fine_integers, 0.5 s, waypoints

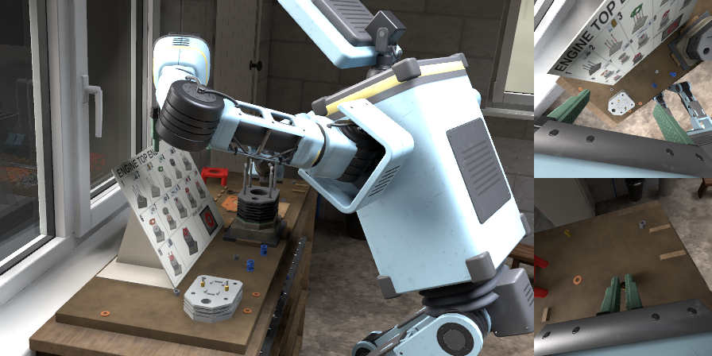R 642 -326 48, 30 -65 -70, -91 -42 0, 10. L 439 328 341, -1 0 -100, -51 -86 1, 110. Base. Camera -434 1259 665, 54 -79 -29, -81 -58 7
64173,-32594,4775,21564,-13837,9055,1042,43901,32786,34132,30267,-8279,-94,11000,0,0,0

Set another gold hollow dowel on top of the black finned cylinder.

60183,-26866,12847,26062,-7469,10986,0,43913,32810,34121,30268,-8279,-92,11000,8,-2,0
